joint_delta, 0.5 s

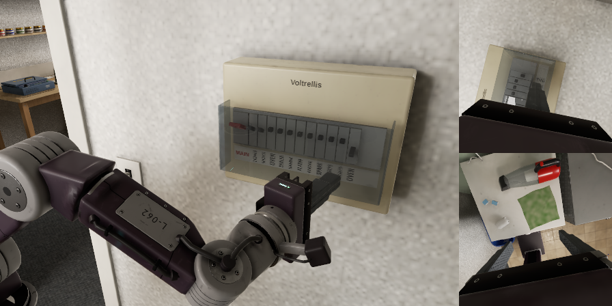R joints 0 31 64 0 85 0, 491 -189 1277, 0 0 -100, 0 -100 0, 110. L joints 7 38 80 -104 72 32, 568 494 1426, 26 96 5, 2 5 -100, 0. Torso joints 833. Camera 658 -20 1705, -43 81 -41, 89 46 -1

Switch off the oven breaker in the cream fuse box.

R501500501500500499500 L434468564529562518540
